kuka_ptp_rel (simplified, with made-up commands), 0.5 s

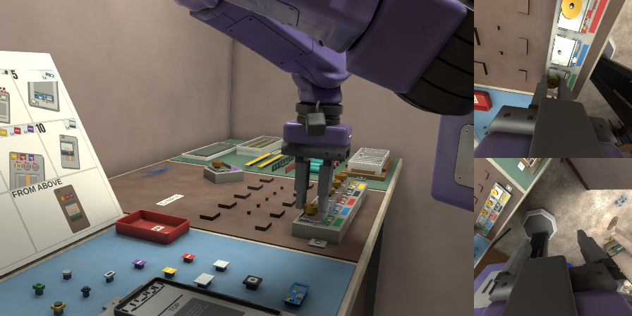R joints 151 68 69 122 2 -139 110, 338 -257 308, 0 0 -100, 0 -100 0, 94. L joints 126 53 52 141 -60 -82 49, 326 162 51, 0 0 -100, -81 -59 0, 23. Torso joints 686. Base. Camera -158 587 252, 84 -50 -21, -50 -86 3

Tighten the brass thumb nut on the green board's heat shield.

R: PTP_REL {A1 -0.15, A2 0.12, A3 0.03, A4 0.16, A5 -0.24, A6 0.15, A7 -0.08}
L: PTP_REL {A1 -8.51, A2 2.93, A3 7.84, A4 -0.01, A5 -0.72, A6 -6.18, A7 -59.56}
L: GRIP(12.2)
SET_torso({t1 1.1})
